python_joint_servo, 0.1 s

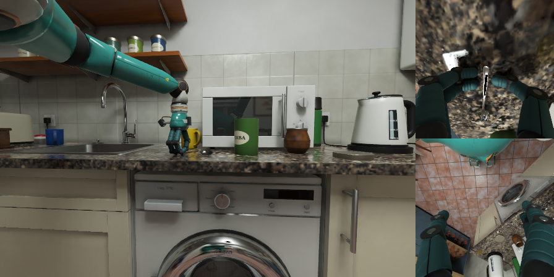R joints 170 41 -78 72 143 -115 -7, 304 16 390, 0 0 -100, 0 100 0, 126, tips 0 -75 146, 12 74 147, -12 74 147. L joints 133 109 -118 89 -73 79 35, 443 548 0, 2 -3 -100, 84 54 0, 21, tips 0 19 129, 12 -19 130, -12 -18 130. Torso joints 397. Camera 157 69 82, 65 76 -5, 76 -65 0
right.servo_j([2.958, 0.710, -1.361, 1.257, 2.495, -2.010, -0.126])
right.gripper.move(0.126)
right.move_thumb(0.000, -0.075, 0.146)
right.move_index(0.012, 0.074, 0.147)
right.move_middle(-0.012, 0.074, 0.147)
left.servo_j([2.326, 1.897, -2.060, 1.562, -1.272, 1.379, 0.614])
left.gripper.move(0.021)
left.move_thumb(0.000, 0.019, 0.129)
left.move_index(0.012, -0.019, 0.130)
left.move_middle(-0.012, -0.018, 0.130)
torso.move(0.397)

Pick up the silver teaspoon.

right.servo_j([2.958, 0.707, -1.362, 1.253, 2.494, -2.011, -0.128])
left.servo_j([2.313, 1.893, -2.065, 1.561, -1.268, 1.361, 0.612])
left.move_index(0.012, -0.019, 0.131)
